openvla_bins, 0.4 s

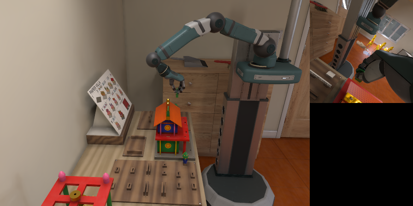R 124 -69 1253, 9 79 60, 100 -7 -6, 0, tips 15 38 124, 22 53 125, 4 52 125. Base. Camera 745, -1 -91 -42

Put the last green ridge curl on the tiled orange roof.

124 123 125 128 128 128 0 128 128 128 128 128 128 128 128 128 128 128 128
